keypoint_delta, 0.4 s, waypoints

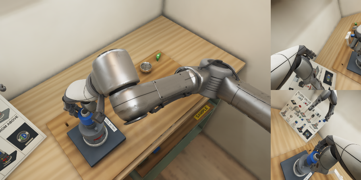R -153 485 273, 0 100 0, -95 0 32, 38, tips 14 24 134, 26 77 135, 7 79 135, -11 47 60. L -363 400 246, 0 100 0, 19 0 -98, 104, tips 9 10 133, 25 -112 135, 6 -113 135, -11 -113 131. Base. Camera 1491, -2 80 59, 100 2 0

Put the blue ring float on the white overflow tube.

R500520500488499505514500496t501520495i499491498m499489497r500500500 L501500500 B500500500
